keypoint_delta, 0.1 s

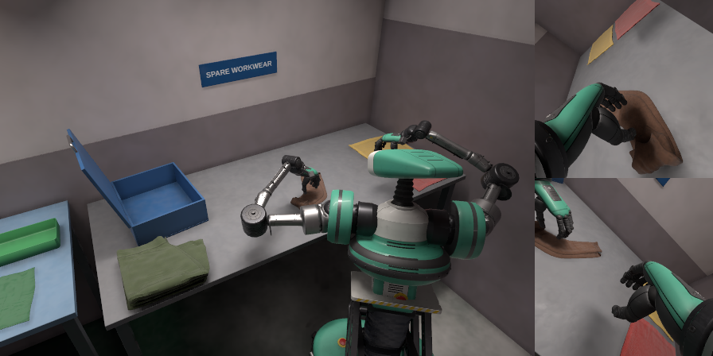R 491 800 1376, -14 98 16, -65 -21 73, 48, tips 15 15 125, 21 79 126, 4 78 126, -13 79 121, -27 81 109. L 161 939 1332, 1 100 6, -76 5 -64, 50, tips 15 -14 124, 21 -80 125, 4 -80 125, -12 -80 122, -28 -82 109. Base. Camera 1003, -2 55 84, 100 4 0

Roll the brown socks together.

R500500500497499504503501497t500500500m500500500r500500500l500500500 L488491490499501499506499505t500501500i500500500m500500500r500500500l499501501 B500500500
